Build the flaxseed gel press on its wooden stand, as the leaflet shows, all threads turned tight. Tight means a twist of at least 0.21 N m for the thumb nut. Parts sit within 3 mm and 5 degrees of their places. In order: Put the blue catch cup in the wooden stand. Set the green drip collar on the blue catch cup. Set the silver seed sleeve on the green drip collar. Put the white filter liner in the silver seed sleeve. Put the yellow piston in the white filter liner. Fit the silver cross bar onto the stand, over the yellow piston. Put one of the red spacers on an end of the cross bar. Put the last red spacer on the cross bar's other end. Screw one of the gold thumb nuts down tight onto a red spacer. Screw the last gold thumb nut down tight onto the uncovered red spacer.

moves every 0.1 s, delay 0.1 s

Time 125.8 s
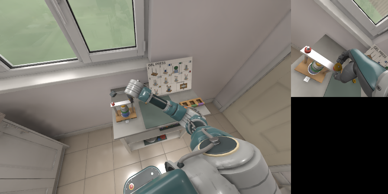C551 R475632357499600500473500596036t515521625i524572625m506573625r490540565l478540559e555614308 E474551

R517488508500492500500l501499501
R531501515500486499500t500498500i500503500m500502500
R540510519500482500500t500497500i500504500m500503500
R542513520500481501500t500497500
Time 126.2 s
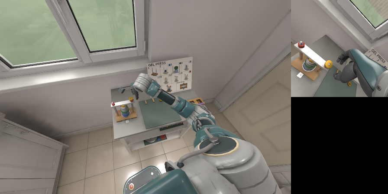C551 R489632364500600499453501588040t515519625i524575625m506575625r490540566l479539560e568608307 E474551

R541515520500481500500
R541515521500482500500
R541514521500482500500
R542514521501481501500
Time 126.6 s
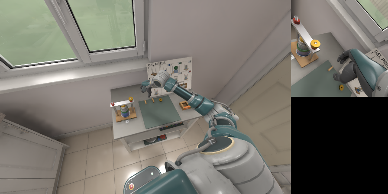C551 R507639374500600499430501571042t515518625i524576625m506575625r490540566l479539560e584599304 E474551

R542514521501481501500
R541515520501482500500
R537518518501481500500
R532522515501481500500
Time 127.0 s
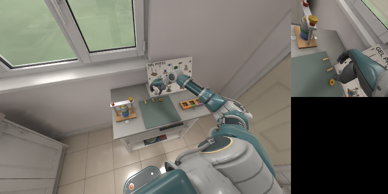C551 R522645382500600499415500552042t515518625i524576625m506575625r490540566l479539560e588594303 E474551

R524526512501482500500
R518529509501482499500
R512531505501483499500
R507532502500485500500
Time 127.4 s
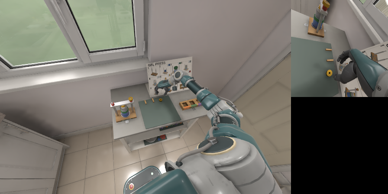C551 R532660387500600499403500525042t515518625i524576625m506575625r490540566l479539560e580598307 E474551

R503532499500486500500
R500528498501488499500
R499519498501492499500
R499511499501495499500
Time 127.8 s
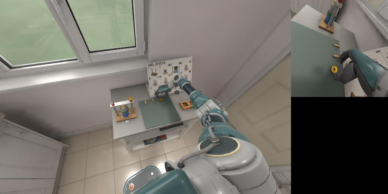C551 R532671387500600499401500510042t515518625i524576625m506575625r490540566l479539560e571602310 E474551

hold
R500500498
hold
hold
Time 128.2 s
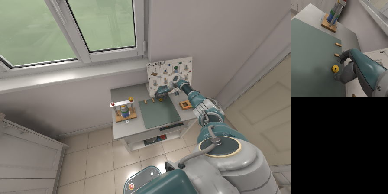C551 R532671387501600500400501509042t515518625i524576625m506575625r490540566l479539560e570602311 E474551

hold
R501506498
R502512498500500501500t500504500i500498500m500497500
R501512498i500499500m500499499
R500508499t501509499i500497500m500496499r500501499l500500499
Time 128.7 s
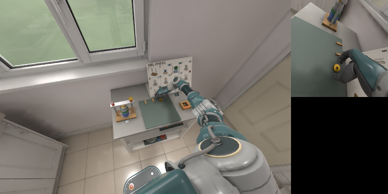C551 R533675387500600499400500509039t515520625i524575625m506574625r490540566l479539560e568603312 E474551

Rt500501500i500497500m500498500r500501500l501500500
R499500498t500506499m500497500l500500499
Rt500498500m500499500r500500501l500500501
Rt500504500i500496500m500496500
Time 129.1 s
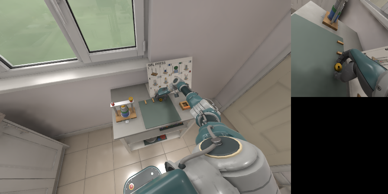C551 R533677387500600500400500509030t515526624i524572625m506571625r490540566l479539559e567603312 E474551

Ri500496500
Ri500496500m500496500
Rt500504500i500496500m500496500
Rt500499500i500496500m500501500
Ri500495500m500501500
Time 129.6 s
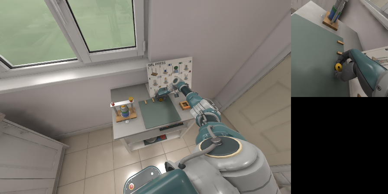C551 R533677387500600500400500509025t515527625i524567625m506568625r490540566l479539560e567603312 E474551

Rt500505499i500499500m500497500l500500499
Rt501513497i499497499m500494499r500500497l500500497
Ri499498499l501500497
Rt501509498m500496498r500500497
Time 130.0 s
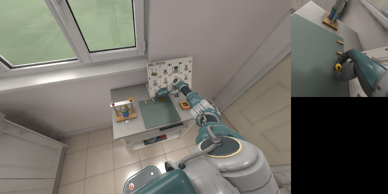C551 R533677387500600500400500509023t515529624i524566625m507567626r490540564l479539558e567603312 E474551

R500495498t501510498i500496499m500495498r500500497l501501497
R500487498t501512497i499495499m499494498
R500479499i499494498r500500497l500500498
R500475498t501513496i499493498m500493497r500500497l500500498
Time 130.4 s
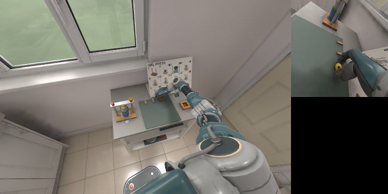C551 R533673387500600500400500509023t515529624i524566625m506567625r490540561l479540555e570602311 E474551

R500478498l500500498
R500485499t501515496i499493498m500492497r500501497l500501498
R499492499t501517495i499492498l500501498
Rm500491497
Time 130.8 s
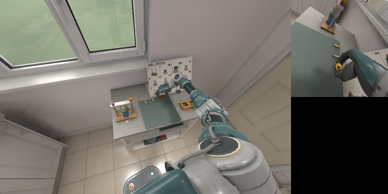C551 R533666387500600500400500509022t515529624i524566625m506567625r490541557l479540552e573601310 E474551

Rr499501499l500501499
hold
hold
R491492494500497500500r500502499
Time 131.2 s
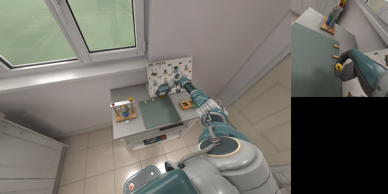C551 R533666387500600500400500509022t515529624i524565625m507567625r490542557l478541551e573601310 E474551

R480483490500493500500
R470475486500490500500e500494505
R463470484500487500500
R460468482500486500500
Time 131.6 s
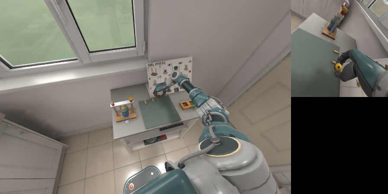C551 R523658383500600499400500498022t515529624i524565625m507567625r490543556l478541551e573599312 E474551

R459468482500486500500
R459467482499485500500
R459467482499485500500
R459467482500486500500
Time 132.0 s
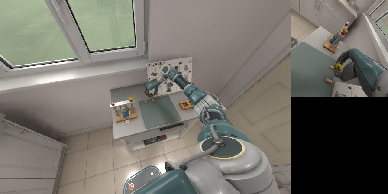C551 R506644376500600499403500475022t515529624i524565625m507567625r490543556l478541551e567597316 E474551

R459467481500486500500
R459467481500485500500
R459468482499485500500
R457471481499485500500
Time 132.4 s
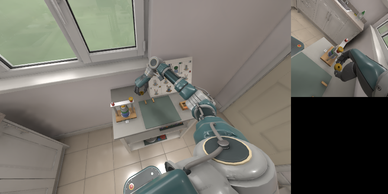C551 R488630368501600499411500455022t515529624i524565625m507567625r490543556l478541551e556595322 E474551

R455475480500485500500
R453483479500485500500
R452490478499485501500
R451499478499485501500e457494506
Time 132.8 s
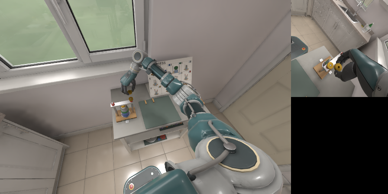C551 R468621360501600499424500436022t515529624i524565625m507567625r490543556l478541551e539593327 E474551

R452506479500485500500
R459508482500488500500
R467507485500491500500
R479505489501494500500
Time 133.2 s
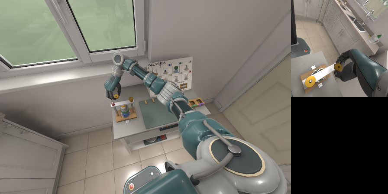C551 R450624352501600498438499422022t515529624i524565625m507567625r490543556l478541551e523591327 E474551

R489503493501496501500
R496500497
hold
hold
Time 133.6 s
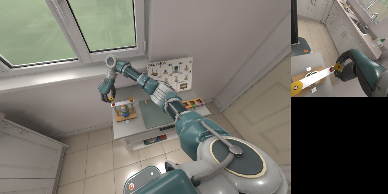C551 R445625350501600498442499418022t515529624i524565625m507567625r490543556l478541551e520591327 E474551

hold
hold
R499507497
R499514496
R500513496
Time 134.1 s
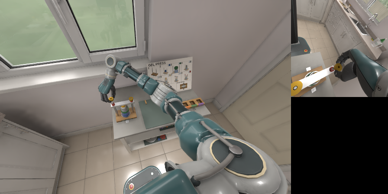C551 R445627349501600498442499418022t515529624i524565625m507567625r490543556l478541551e520592326 E474551

R500509498
R500507499
R500506498
R500506498
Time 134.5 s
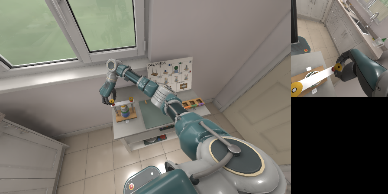C551 R445632349501600498442499418022t515529624i524565625m507567625r490543556l478541551e520593325 E474551

R500505499t502517495i498491497
hold
R499501499500504499500
R499501499500523499500
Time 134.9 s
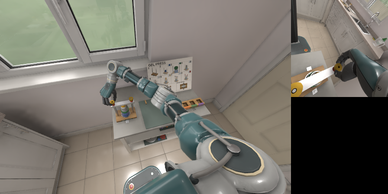C551 R445633349501600498442499419022t515529624i523565625m507567625r490543556l478541551e520594325 E474551

R500501498500543499500
R501501498500553499500
R500501499500551499500
R500501499500532500500
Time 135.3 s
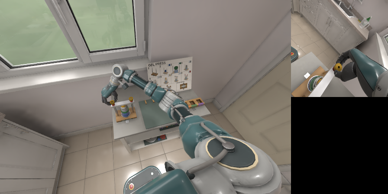C551 R445633349501600498403501476022t515529624i523565625m507566625r490543556l478541551e535603321 E474551

R500501499500512500500
R500501499500503500500
hold
R500501499
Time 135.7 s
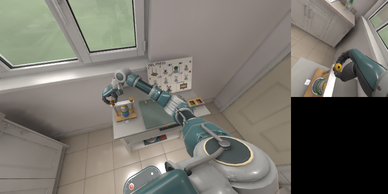C551 R445633349501600498401500487022t515529624i523565625m507566625r490543556l478541551e537605320 E474551

hold
hold
R492500498t501509498i500496499m500496499
R487499494t501500500i500499500m500499500
R494499481t500501499i500502500m500502500
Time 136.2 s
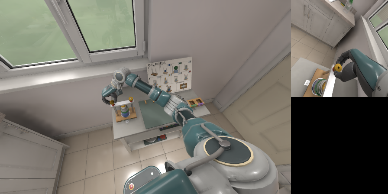C551 R442633348501600498401501487027t515522625i523563624m507564624r490543556l478541551e534604320 E474551

R505499471t500504499i500504500m500504500
R514499483i500502500m500502500
R518499506t499500500i500501501r500498503l500499501
R509500527i500501501m500500501r500499503l501498505
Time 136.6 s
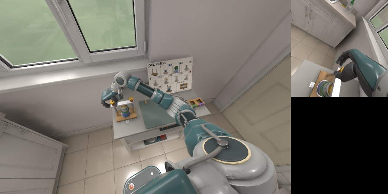C551 R448633345500600497401500486027t515527624i523567625m508571626r490542557l478541552e541606319 E474551

R497501538t500499500r500498506
R488502536t500499500r500499505
R485502520m498493498r500499504l500500502
R486499490i499496499m499499499l500500502
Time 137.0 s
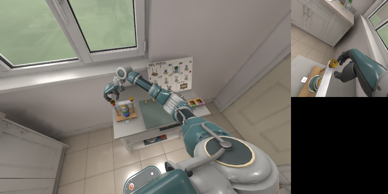C551 R444633356501600497401500487027t515526624i524568626m506567625r490541563l479539556e534602321 E474551

R491497467i500499500r500500502
R502498460r500500502l500500502
R511499463i500501500e521507493
R515499482t506508500
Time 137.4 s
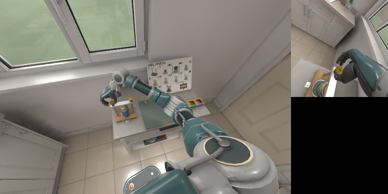C551 R445633341501600498401500487028t514525624i523567625m506567625r490541565l478539559e539606319 E474551

R515500507t502502500
R507501529t500501500
R497501539t499499500r500500501
R489502536
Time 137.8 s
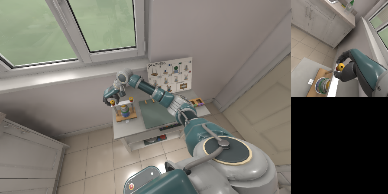C551 R447633352500600497401500486031t515526624i525573626m506572626r490541565l478539559e539603321 E474551

R485502520i499494499m500494499
R486499491m500499500
R491497467i500499500
R502498459l501500501
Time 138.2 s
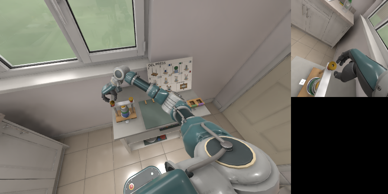C551 R442633348501600498401501487033t509520625i524568625m506567625r490541566l478539559e535603320 E474551

R511499462
R515499483t506508499
R515500508t502503499
R508501529t500501500
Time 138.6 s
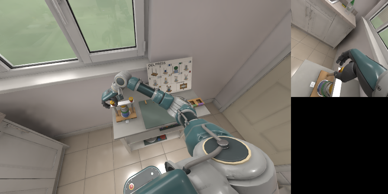C551 R447633344501600498401500487026t516526624i524568625m506568625r490541566l479539560e542606319 E474551

R498501539
R489502536
R485502520m499493499
R485500491i499496499m500499500
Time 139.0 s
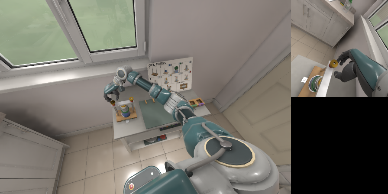C551 R444634356501600497401500487027t515526624i524568625m506567625r490541566l479539560e534602321 E474551

R491498468i500499500
R502498459
R511498462t505503500
R515499482t507507499
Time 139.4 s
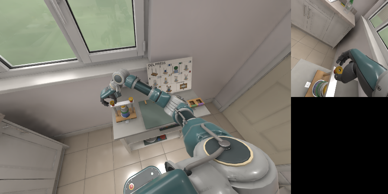C551 R444633342501600498401500487028t514524625i524568625m506568625r490541566l479539560e539606318 E474551

R516500508t502502500
R508501529
R497501539
R489502536
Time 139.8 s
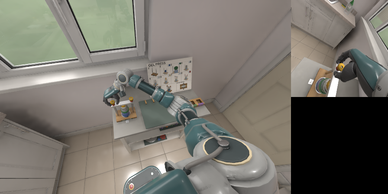C551 R446633354500600497401500486031t516526625i525573626m506570626r490541566l479539560e539604321 E474551

R485502520m499493498
R486499491i499496499m500499500
R491498468i500499500
R502498459
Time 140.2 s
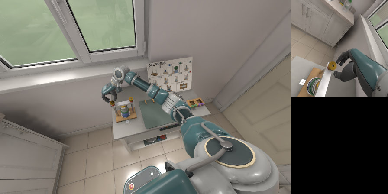C551 R442634350501600498401501487029t511523625i524567625m506567625r490541566l479539560e535603320 E474551

R511499462
R515500482t506507499
R515500508t501502500
R508501529
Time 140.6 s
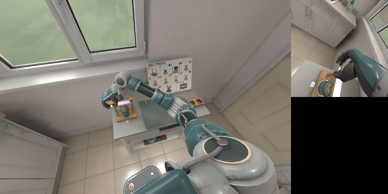C551 R448633345500600497401500486028t516526625i524567626m507571626r490541566l479539560e542606319 E474551

R497501539
R489502536t499500500m498492498
R485501520m499493498
R486499491i499496499m500499500
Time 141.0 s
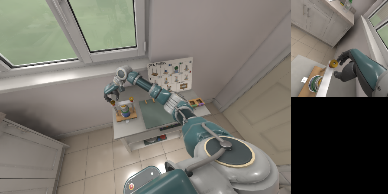C551 R444634356501600497401500487026t515526625i524568626m506567625r490541566l479539560e534602321 E474551

R491498467i499499500
R502498459
R511499462t505503500i500501500
R515500482t507507499
